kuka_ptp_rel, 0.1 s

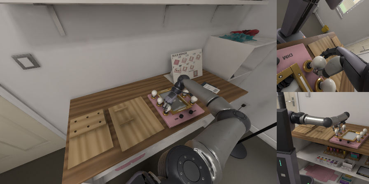R joints 97 105 81 85 -55 -97 -106, 284 -465 102, 2 1 -100, 4 100 1, 39, tips 13 14 104, 21 66 105, 5 66 105, -8 37 47. Torso joints 711. Base. Head -40 43. Camera 113 -56 609, 56 -47 -68, -64 -76 0

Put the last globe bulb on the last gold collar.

PTP_REL {A1 -0.05, A2 0.38, A3 -0.37, A4 0.38, A5 0.24, A6 1.16, A7 0.96}
GRIP(24.2)
